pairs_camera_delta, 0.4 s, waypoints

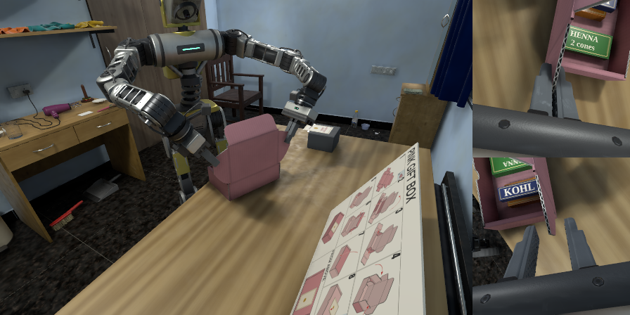R -71 5 707, 52 54 66, 55 39 -74, 30. L 174 -63 853, -41 90 16, -55 -38 74, 2. Base. Camera 528, -6 -87 -49

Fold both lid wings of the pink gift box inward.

R: position x=+6 y=+6 z=+7 rotation rx=+0.1 ry=-0.1 rz=-0.2 | L: position x=+0 y=+1 z=+0 rotation rx=+0.0 ry=+0.0 rz=-0.1 grip=-2 | base forward=+0 left=+0 turn_left=+0.0
